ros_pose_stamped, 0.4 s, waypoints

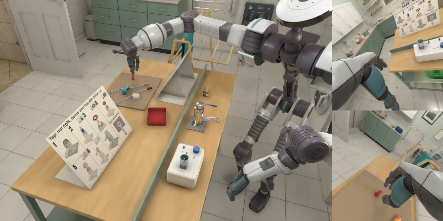R 378 -892 92, 0 0 -100, -84 -55 0, 27, tips 21 34 153, 33 81 155, 9 82 154. L 752 229 232, 0 0 -100, -83 56 0, 119, tips 22 14 152, 30 -130 154, 6 -130 154. Base. Camera 1320 396 985, -55 -56 -62, -72 70 0
right_pose: {position: {x: 0.3775, y: -0.8917, z: 0.0921}, orientation: {x: -0.880, y: 0.476, z: -0.001, w: 0.000}}
right_gripper: {position: 0.0269}
right_thumb: {thumb_x: 0.0211, thumb_y: 0.0344, thumb_z: 0.1533}
right_index: {index_x: 0.0332, index_y: 0.0815, index_z: 0.1546}
right_middle: {middle_x: 0.0087, middle_y: 0.0820, middle_z: 0.1543}
left_pose: {position: {x: 0.7521, y: 0.2292, z: 0.2324}, orientation: {x: -0.469, y: 0.883, z: 0.001, w: 0.002}}
left_gripper: {position: 0.1190}
left_thumb: {thumb_x: 0.0215, thumb_y: 0.0136, thumb_z: 0.1519}
left_index: {index_x: 0.0299, index_y: -0.1296, index_z: 0.1536}
left_middle: {middle_x: 0.0058, middle_y: -0.1302, middle_z: 0.1545}
base: {forward: 0.0000, left: 0.0000, turn_left: 0.000}

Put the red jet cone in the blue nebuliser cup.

right_pose: {position: {x: 0.3838, y: -0.9058, z: 0.0601}, orientation: {x: -0.879, y: 0.476, z: -0.003, w: -0.004}}
right_gripper: {position: 0.0175}
right_thumb: {thumb_x: 0.0211, thumb_y: 0.0395, thumb_z: 0.1533}
right_index: {index_x: 0.0332, index_y: 0.0765, index_z: 0.1546}
right_middle: {middle_x: 0.0087, middle_y: 0.0770, middle_z: 0.1543}
left_pose: {position: {x: 0.7524, y: 0.2291, z: 0.2321}, orientation: {x: -0.469, y: 0.883, z: 0.001, w: 0.002}}
base: {forward: 0.0001, left: 0.0000, turn_left: 0.000}
